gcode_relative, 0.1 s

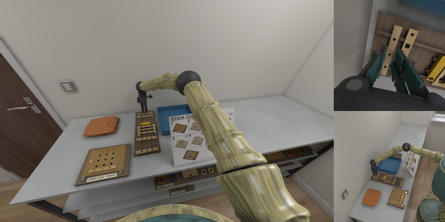R 984 -47 899, 0 1 -100, -100 8 0, 21. Base. Camera 134 -24 1502, 77 -21 -60, -27 -96 0

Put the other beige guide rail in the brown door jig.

G91 G1 X0.0 Y0.8 Z-3.9
